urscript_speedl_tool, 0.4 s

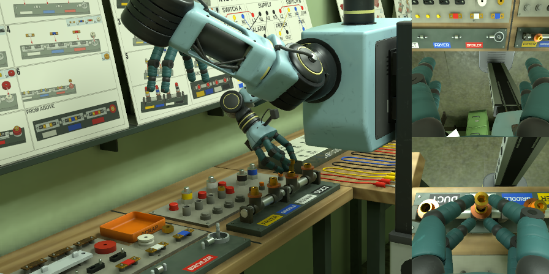R 186 499 1763, 59 68 -44, -60 0 -80, 15, tips 19 -14 132, 19 17 131, -19 12 131, -19 -14 131. L -67 208 1403, 0 100 0, 60 0 80, 112, tips 19 66 131, 19 -66 131, -19 -66 131, -19 66 131. Base. Camera 597, -1 23 97, 100 5 0

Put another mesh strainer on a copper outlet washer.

speedl(in_tool([-0.006, 0.001, 0.002, -0.03, -0.01, -0.03]), a=5) # right
rq_move(229) # right
set_thumb([0.000, 0.000, 0.000]) # right
set_index([0.000, 0.000, 0.000]) # right
set_middle([0.000, 0.003, 0.001]) # right
set_ring([0.000, -0.002, 0.000]) # right
speedl(in_tool([0.000, 0.000, 0.000, 0.00, 0.00, 0.00]), a=5) # left
rq_move(0) # left
set_thumb([0.000, 0.000, 0.000]) # left
set_index([0.000, 0.000, 0.000]) # left
set_middle([0.000, 0.000, 0.000]) # left
set_ring([0.000, 0.000, 0.000]) # left
set_base([0.000, 0.000, 0.000])
